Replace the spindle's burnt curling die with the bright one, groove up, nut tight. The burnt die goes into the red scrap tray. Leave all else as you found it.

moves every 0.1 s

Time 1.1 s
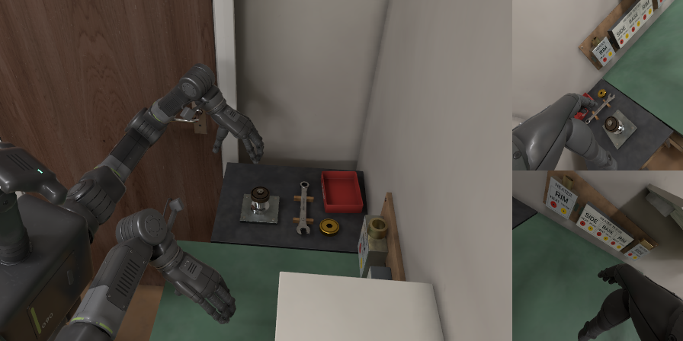C543 R473716387500600500594500467096t515488623i521606624m504606625r487607622l472604602e427672319 L487707493500600500406500534096t515512623i521394624m504394625r487393622l472396602e418714530

R499499499 L499499499
R499497499 L499497499
R498492500e498493502 L498492500e501497500
R497485500500500499500e496486503 L497484500500500499500e501491500
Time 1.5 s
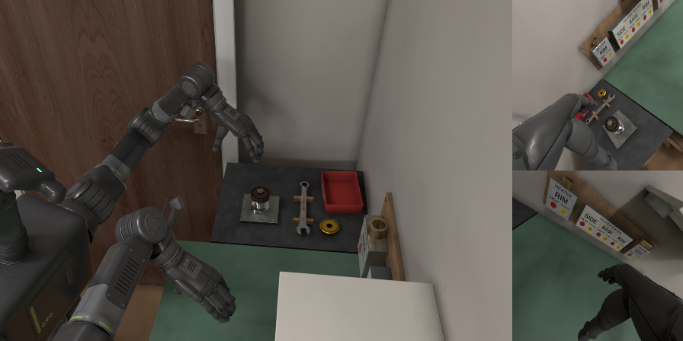C543 R473714387500600500594500467096t515488623i521606624m504606625r487607622l472604602e426671319 L487705493500600500406500533096t515512623i521394624m504394625r487393622l472396602e419713530

R497478500e494480504 L497478499e499483501
R497475499e494479504 L497475499e500479500
R498473499e493477504 L498473500e502477500
R500475499e494477504 L499474500e500477500
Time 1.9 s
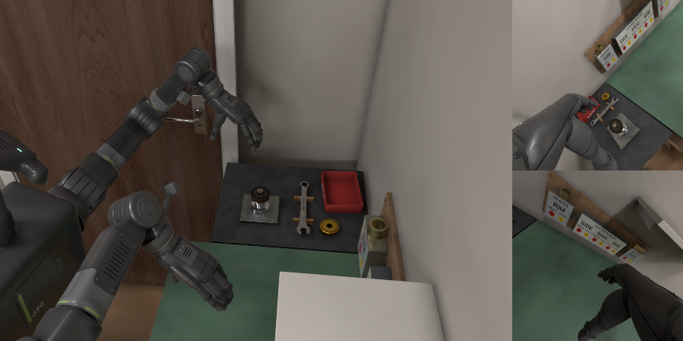C543 R472703387501600500594499467096t515488623i521606624m504606625r487607622l472604602e423662320 L486695494501600500406501533096t515512623i521394624m504394625r487393622l472396602e420705530

R500477499e494478504 L500476499e497476501
R500479499e495479504 L500478498e497477501
R499480499e496480503 L499480498e497479501
R499478499e495478503 L499477499e497477501
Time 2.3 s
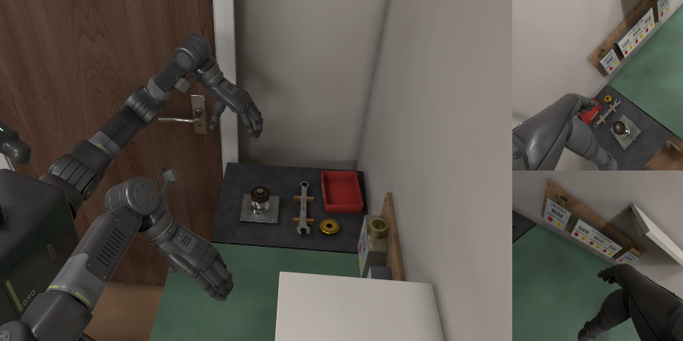C543 R472695387500600500594499467096t515488623i521606624m504606625r487607622l472604602e421653321 L486686493501600500406501534096t515512623i521394624m504394625r487393622l472396602e419695530

R500477499e495478503 L500477499e496477501
R500480499e496480503 L500480499e497479501
R500482499e497481503 L500480499e497480501
R500480499e497480503 L500479499e497479501
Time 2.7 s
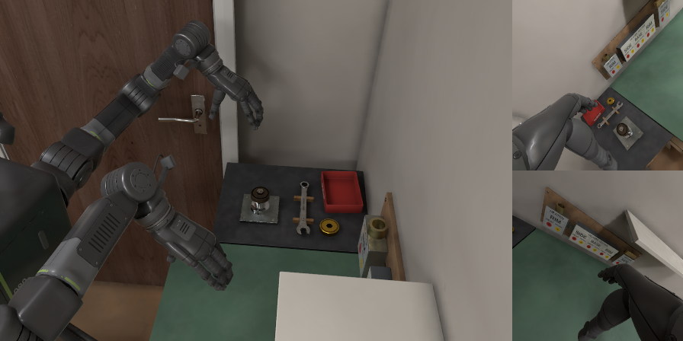C543 R473687387501600500594499467096t515488623i521606624m504606625r487607622l472604602e419645321 L486679494501600500406501534096t515512623i521394624m504394625r487393622l472396602e418686531

R500479498e497479503 L500478499e497478501
R499480498e498480503 L500479498e498479501
R500479499e498479503 L500479498e498478501
R500478499e498479503 L500478499e498478501
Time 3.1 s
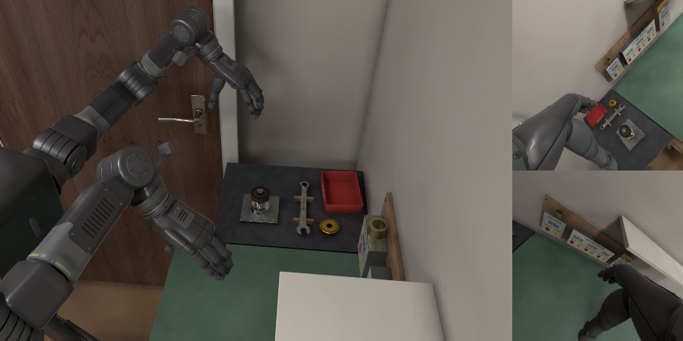C543 R473678387501600500594499467096t515488623i521606624m504606625r487607622l472604602e417636322 L486669493501600500406501534096t515512623i521394624m504394625r487393622l472396602e417676531

R500479499e498479503 L500479499e499478500
R500481499e499481502 L500480499e499481500
R500483499e500482502 L500483499e499483500
R500487499e501484502 L500487499e500487500
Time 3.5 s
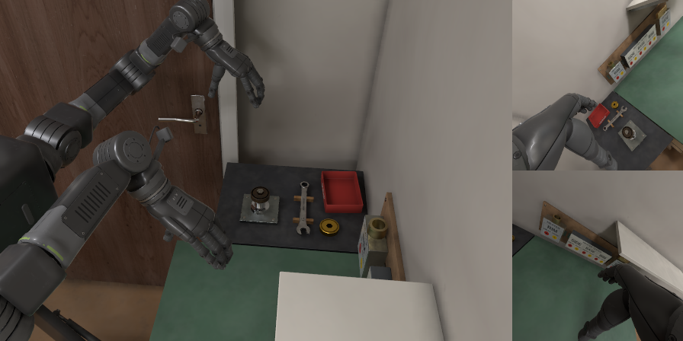C543 R473670387501600500594499467096t515488623i521606624m504606625r487607622l472604602e417628322 L487662493501600500406501534096t515512623i521394624m504394625r487393622l472396602e417667531

R499494498500500501500 L499494498e501495499
Le502499499
L499499499500500501500
hold
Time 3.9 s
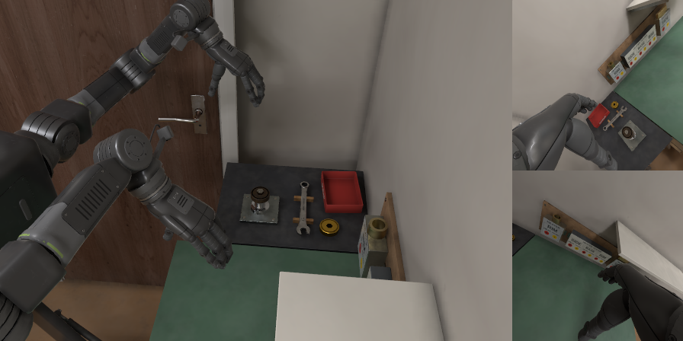C543 R473670387499600500594500467096t515488623i521606624m504606625r487607622l472604602e417626322 L487661493500600500406500533096t515512623i521394624m504394625r487393622l472396602e417666531

hold
hold
B500500499
R500499499 B498501491
B496503478
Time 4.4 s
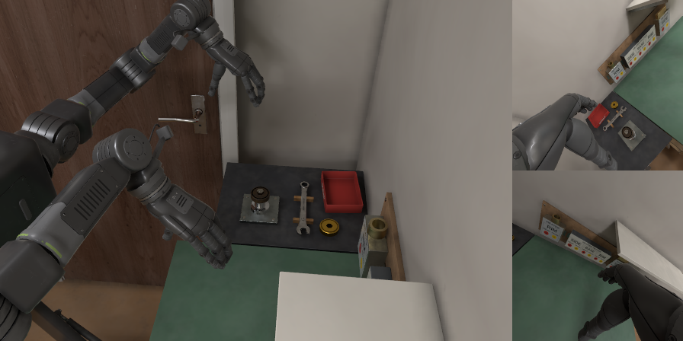C543 R473670386500600500594500466096t515488623i521606624m504606625r487607622l472604602e416626322 L487661493500600500406500534096t515512623i521394624m504394625r487393622l472396602e417666531

B493504464
B492506453
B490507442
B488508433
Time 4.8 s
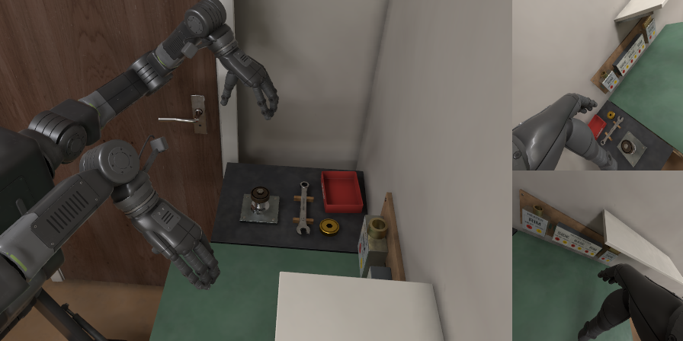C543 R467670375500600500589500454096t515488623i521606624m504606625r487607622l472604602e403626319 L496661479500600500411500546096t515512623i521394624m504394625r487393622l472396602e432666526

B487509427
B486510423
B486510423
B486509424
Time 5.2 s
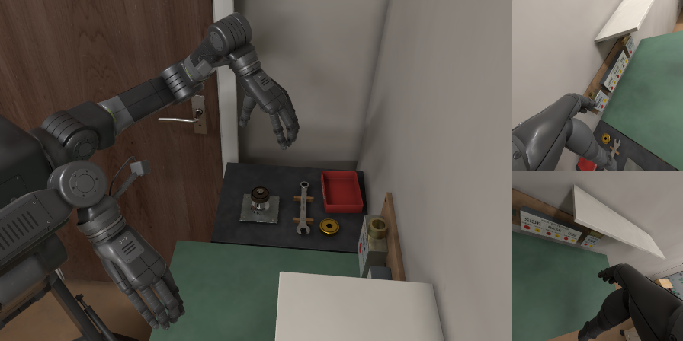C543 R455670359500600500576500435096t515488623i521606624m504606625r487607622l472604602e379626319 L505661454500600500424500565096t515512623i521394624m504394625r487393622l472396602e453666515

B488509428
B489508435
B490507444
B492505455
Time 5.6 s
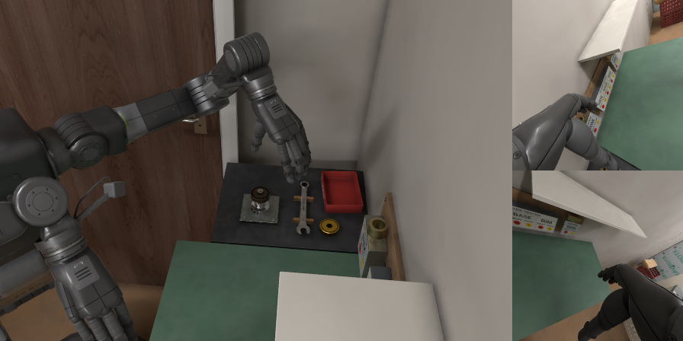C543 R441670348500600500562500422096t515488623i521606624m504606625r487607622l472604602e359626323 L509661431500600500438500578096t515512623i521394624m504394625r487393622l472396602e470666500

B494504467
B496502481
hold
hold
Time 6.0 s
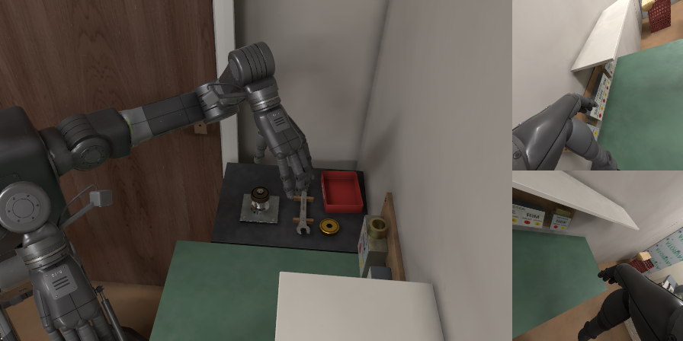C543 R436670345500600500557500418096t515488623i521606624m504606625r487607622l472604602e353626325 L509661423500600500443500582096t515512623i521394624m504394625r487393622l472396602e475666495

hold
hold
R499499500
hold
hold
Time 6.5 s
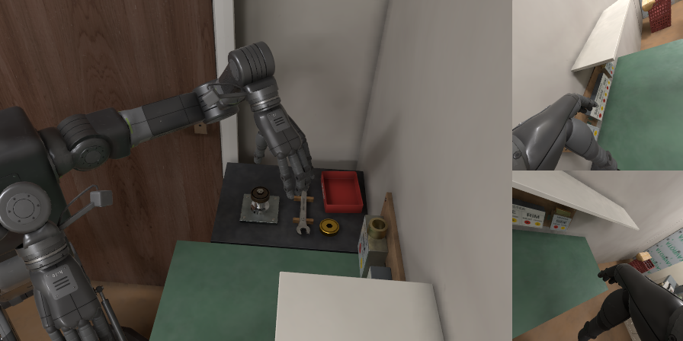C543 R436670345499600500557500418096t515488623i521606624m504606625r487607622l472604602e353626325 L509661424500600500443500582096t515512623i521394624m504394625r487393622l472396602e474666495

hold
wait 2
Li501500500m501500500r500516501l500505502
Li502500500r500543492l502529507
Li502500500m502500500r502562465l506558491
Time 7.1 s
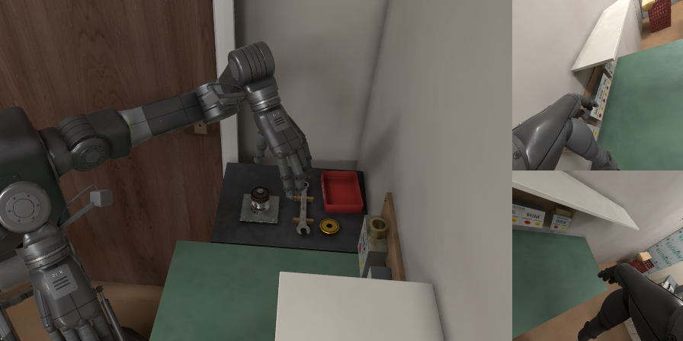C543 R436670345500600500557500418096t515488623i521606624m504606625r487607622l472604602e353626325 L509661423500600500443500582096t515512623i522395624m505394625r487425619l473414608e474666495

Lr503548448l507559463
Ll505533455
Lr501504480l501507467
Ll500500489
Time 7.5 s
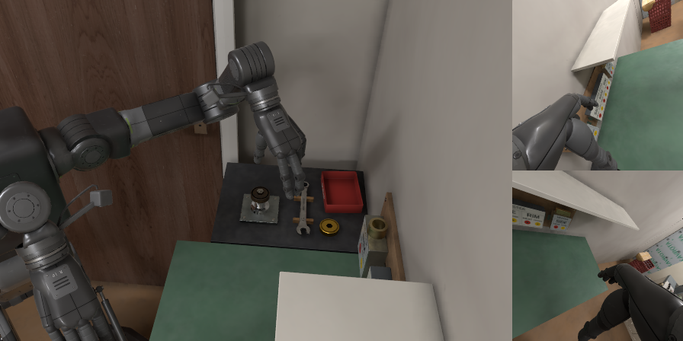C543 R436670345500600500557500418096t515488623i521606624m504606625r487607622l472604602e353626325 L509661424500600500443500582096t515512623i523394624m506394625r490460571l479461565e474666495

L499499500t500499500i501505501m500502500r500499495l500500495
L500502502500499500500t500493501i501510501m500507500r500499496
L501507506500498500500t500489501i500514501m500512500
L503516513500495500500t500486501i500512500m500512500
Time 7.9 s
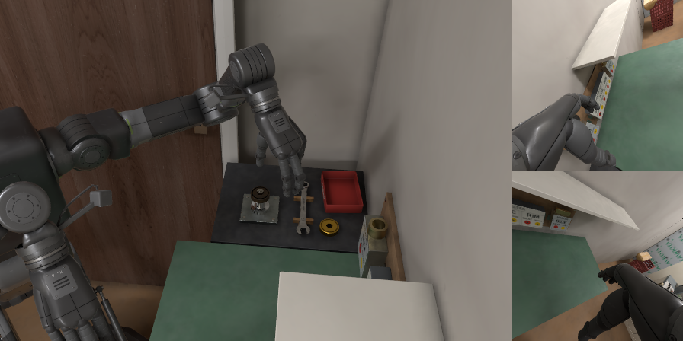C543 R436670345500600500557500418096t515488623i521606624m504606625r487607622l472604602e353626325 L510663425500600500441500581083t515504624i524407626m506403625r490460566l478461560e474668495

L506524519500493500500t500487500i500511500m500512500
L508530523500491500500t500488500i500511500m500512500
L508531525500491499500t500487500i500512500m500512500
L508533526501491499500t500487500i500512500m500512500
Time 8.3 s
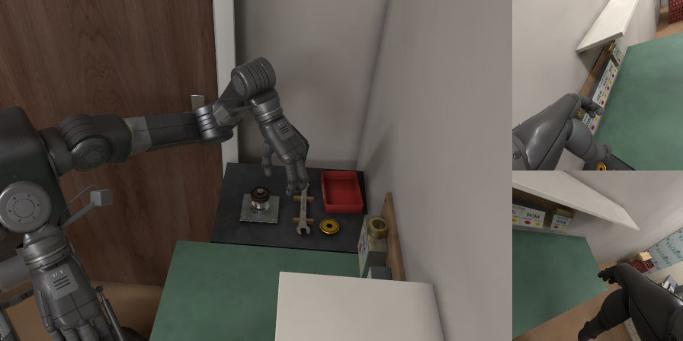C543 R436670345499600500557500418096t515488623i521606624m504606625r487607622l472604602e353626325 L514676435500600499432501573053t515488624i524421626m506418625r490460566l478461560e471684495

L509535527501490500500t500489500i500511500m500512500e480533509
L510537528501489500500t500490500i500506500m500511500e476530513
L510539531501488500500t500498500i500504500m500505500e475531510
L510540531500488500500t500497500m500503500e474533506
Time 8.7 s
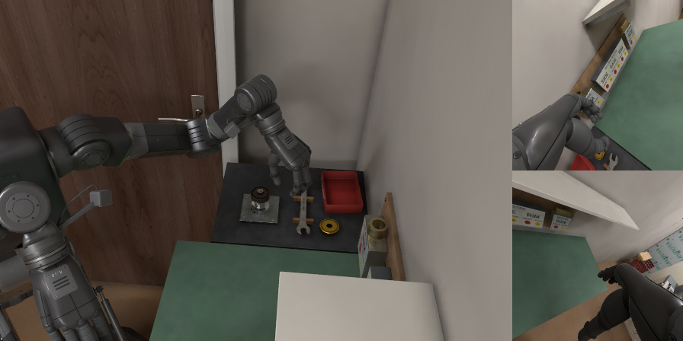C543 R436670345500600500557500418096t515488623i521606624m504606625r487607622l472604602e353626325 L518692447500600500421500561034t515478624i524430626m506429625r490460566l478461560e462698499

L511540531500488500500t500499500i500502500
L512540531500488499500t500494499i500504499m500504499r500500498l501499498
L511542532501488500500t500498500i500500499m500501500r500501500l501500500
L511542532501488500500i500499500r500500501
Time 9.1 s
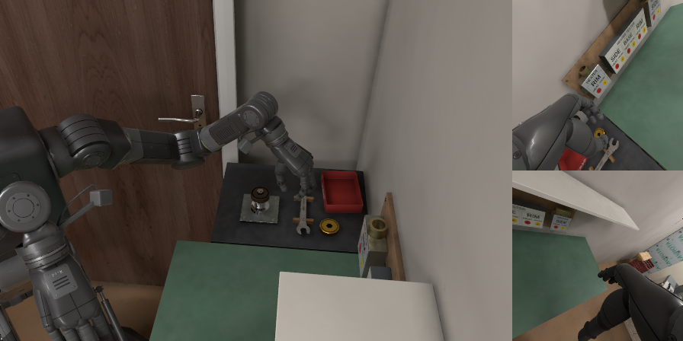C543 R436670345500600500557500418096t515488623i521606624m504606625r487607622l472604602e353626325 L523710461499600500412500547028t515475624i524432625m506432625r490460566l479461559e451709500

L511540531500488499500r500500501l500500501
L511541531500488499500
L511540531501488500500
L511538529501489500500
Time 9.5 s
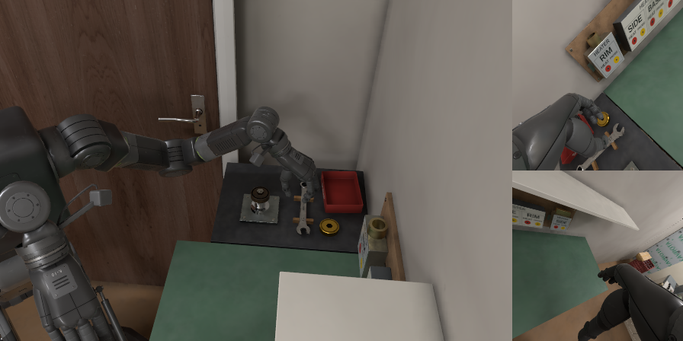C543 R436670345500600500557500418096t515488623i521606624m504606625r487607622l472604602e353626325 L528727474500600500405500531030t515476624i524431625m506431625r490460566l479461560e442717500

L510537528500490500500
L510536527500490499500
L509533526501491499500
L509531523501492500500
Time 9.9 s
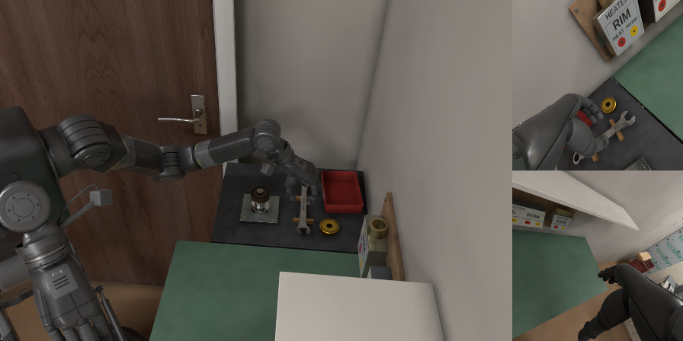C543 R436670345500600500557500418096t515488623i521606624m504606625r487607622l472604602e353626325 L533742485500600500402500518030t515476624i524431625m506431625r490460566l479461560e438721499

L508529522500492500500
L506523518500493499500
L504514512500496499500
L502506505501498500500
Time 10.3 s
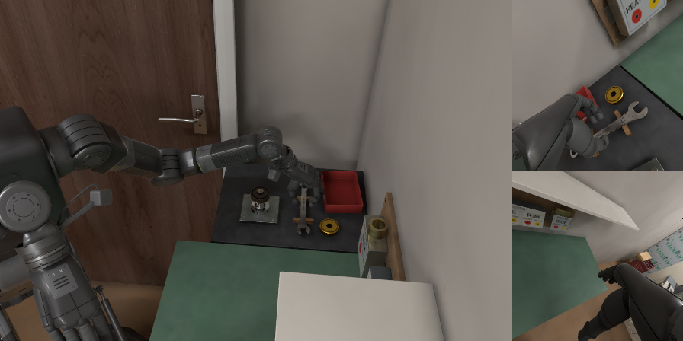C543 R436670345500600500557500418096t515488623i521606624m504606625r487607622l472604602e353626325 L535751492500600500401500510030t515476624i524431625m506431625r490460566l479461560e436723497

L500501501
hold
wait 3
L499498498
L499497498
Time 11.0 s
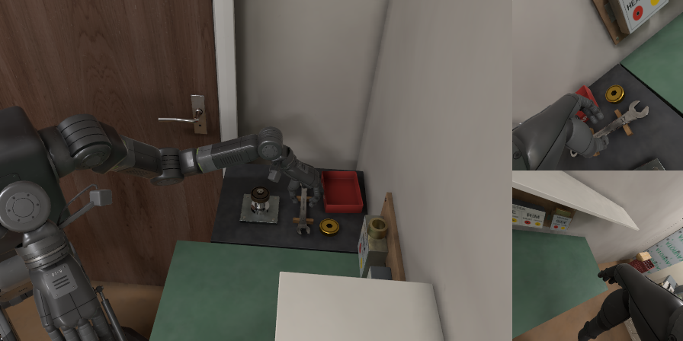C543 R436670345500600500557500418096t515488623i521606624m504606625r487607622l472604602e353626325 L535751492500600500400500510030t515476624i524431625m506431625r490460566l479461560e436723497

hold
hold
hold
L500504500
L500510500
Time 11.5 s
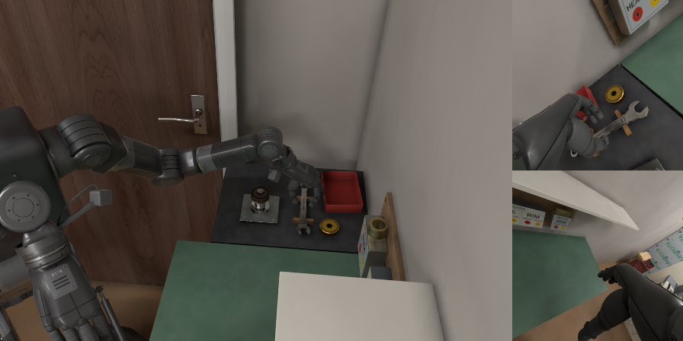C543 R436670345500600500557500418096t515488623i521606624m504606625r487607622l472604602e353626325 L535751492500600500400500510030t515476624i524431625m506431625r490460566l479461560e437723497

L500514500
L499513499500501499500
L499510499
L499508499500500500500
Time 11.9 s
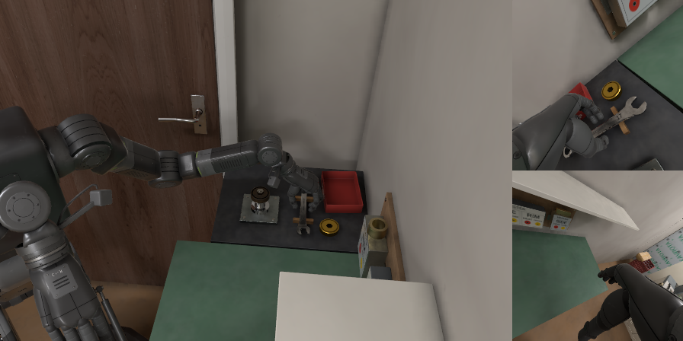C543 R436670345500600500557500418096t515488623i521606624m504606625r487607622l472604602e353626325 L535757492500600500401500511030t515476624i524431625m506431625r490460566l479461560e435724496

hold
hold
hold
L500499499
L499500499t500497500i500503500m500503500
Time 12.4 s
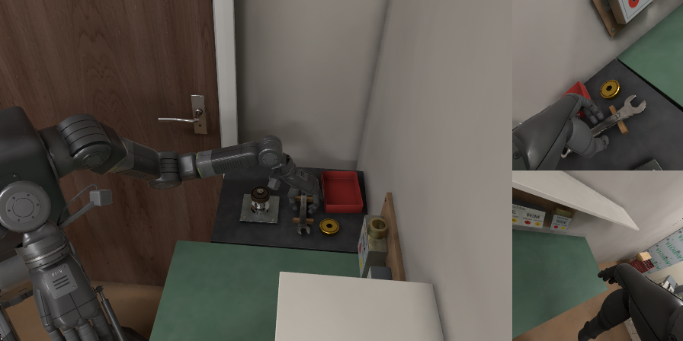C543 R436670345500600500557500418096t515488623i521606624m504606625r487607622l472604602e353626325 L535758492500600500401500510030t515476624i524431625m506431625r490460566l479461560e435724496

Lt500495500i500505500m500505500
L499499500t500495500i500505500m500505500
Lt500495500i500505500m500505500
Lt500496500i500505500m500505500
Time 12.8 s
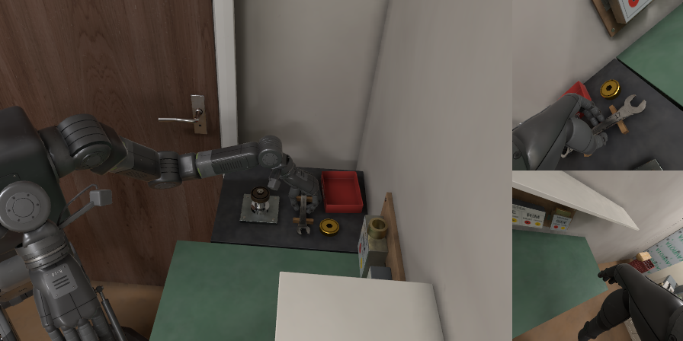C543 R436670345500600500557500418096t515488623i521606624m504606625r487607622l472604602e353626325 L535758492500600500401500510018t515470624i524437625m506437625r490460566l479461560e435724496

Lt500496500i500505500m500505500
Lt500498500i500506500m500503500
Lt500496499i500501499m500501499
Lt501491497i499502498m500503498r500500498l500500498
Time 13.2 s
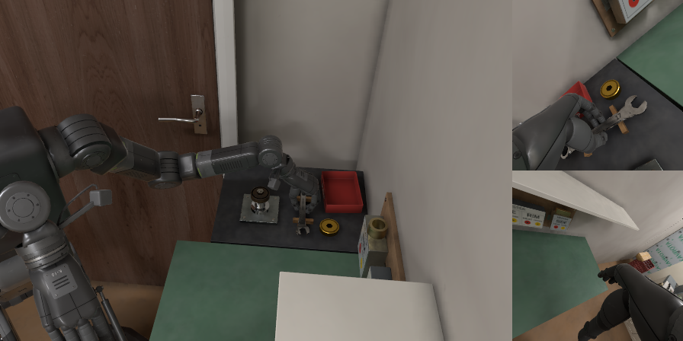C543 R436670345500600500557500418096t515488623i521606624m504606625r487607622l472604602e353626325 L535758492500600500401500510015t515469625i524439626m506439626r490460566l479461560e435724496

Lt501487496i499504498m500504498r500500497
L500498499m500505498r500500497l501500497
L499493499i499506499m500506498r500500497
L499486499i499506498r500500497l501499497
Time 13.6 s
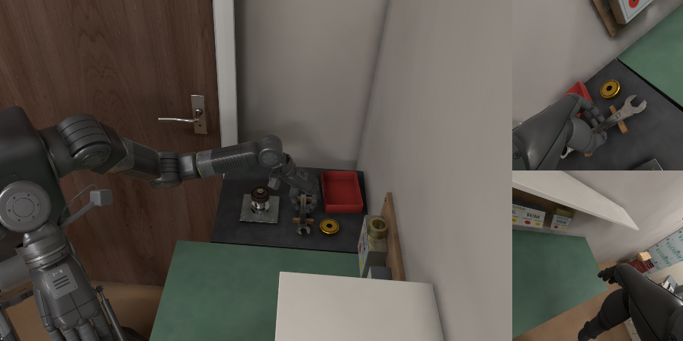C543 R436670345500600500557500418096t515488623i521606624m504606625r487607622l472604602e353626325 L535757492500600500401500510013t515468624i524439626m506439625r490460562l479461557e435724496

L498474502500503499500r500500497
L497464505500506500500
L495462510500511500500r500500497l500500498
L492467516500516500500
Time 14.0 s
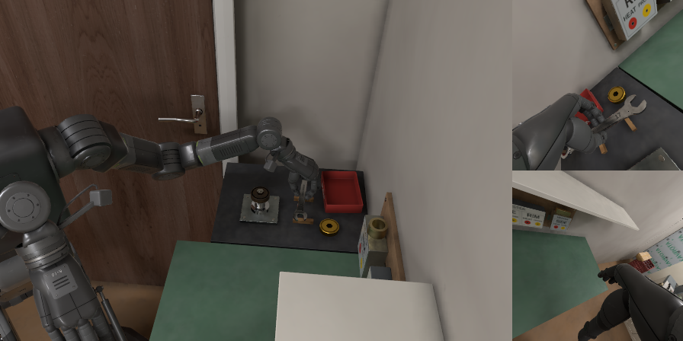C543 R436670345500600500557500418096t515488623i521606624m504606625r487607622l472604602e353626325 L534744495500600500402500521013t515468624i524439625m506439625r490460559l479460554e437720500

L489477524499523499500
L487486529499528499500r500499498l500499498
L485491532499531499500
L485492532499532498500
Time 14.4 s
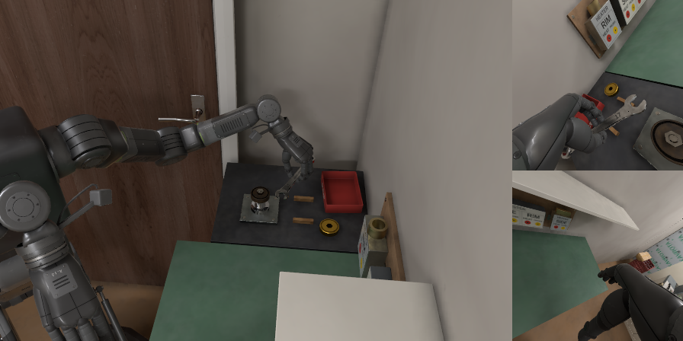C543 R436670345500600500557500418096t515488623i521606624m504606625r487607622l472604602e353626325 L529739508501600498418502558013t515468624i524439625m506439625r491459557l479459552e437712507

L486495527499528498500r499499499l500499499
L489499519500522499500
L492503508501513500500
L495506500r500498499
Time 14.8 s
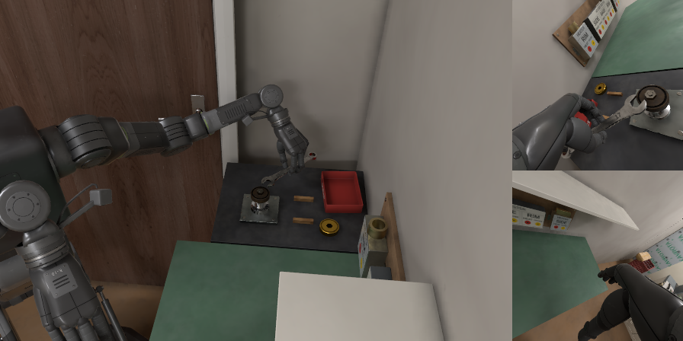C543 R436670345500600500557500418096t515488623i521606624m504606625r487607622l472604602e353626325 L525740515502600497436503577013t515468624i524439625m506439625r490458556l478458551e441706511

L497505497
L498502497500500500500
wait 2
L500498499
hold
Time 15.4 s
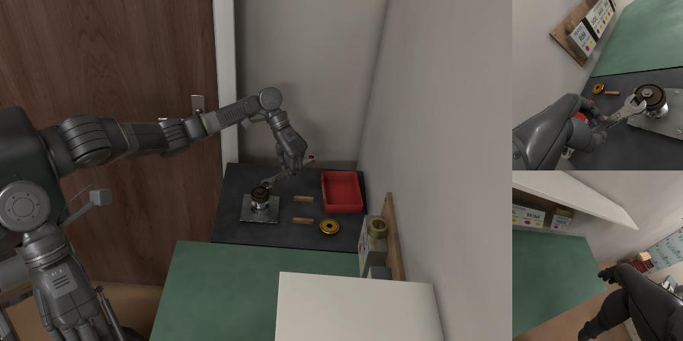C543 R436670345500600500557500418096t515488623i521606624m504606625r487607622l472604602e353626325 L524741514502600497437503577013t515468624i524439625m506439625r490457556l478458551e440707510

hold
L499499498500501500500
L498501497
L497501496500501500500
L496500495500501500500
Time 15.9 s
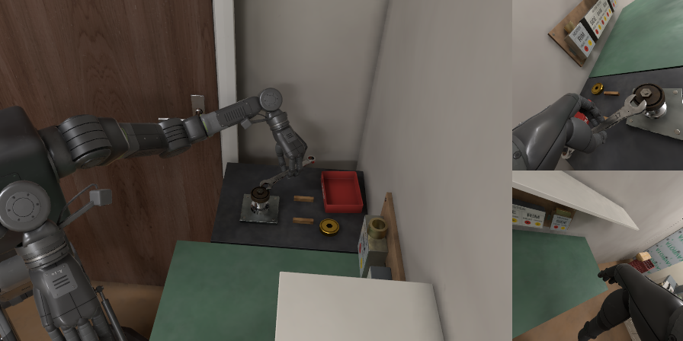C543 R436670345500600500557500418096t515488623i521606624m504606625r487607622l472604602e353626325 L524742514502600497437503578013t515468624i524439625m506439625r490457556l478458551e440707510

L496499494
L495499493
L495499493
L495498492
